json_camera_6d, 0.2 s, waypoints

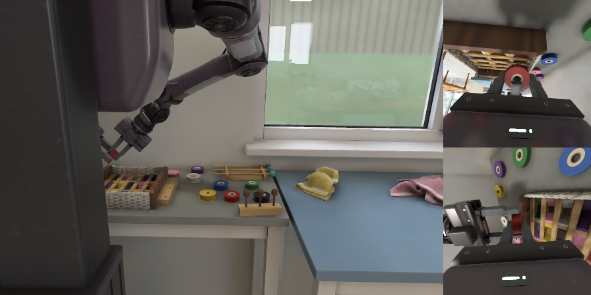R -355 21 1021, -71 67 20, 70 69 17, 17. L -368 27 1024, 70 69 17, 2 -26 96, 51. Camera 411, 1 -96 -27
{"right": {"position": [-0.355, 0.021, 1.021], "rotation": [0.022, -0.263, 0.965, 0.699, 0.694, 0.173], "gripper": 0.017}, "left": {"position": [-0.368, 0.027, 1.024], "rotation": [-0.712, 0.673, 0.201, 0.023, -0.264, 0.964], "gripper": 0.051}}

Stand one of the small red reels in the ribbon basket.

{"right": {"position": [-0.355, 0.021, 1.021], "rotation": [0.021, -0.263, 0.965, 0.700, 0.693, 0.174], "gripper": 0.000}, "left": {"position": [-0.369, 0.027, 1.024], "rotation": [-0.711, 0.673, 0.201, 0.023, -0.263, 0.964], "gripper": 0.068}}
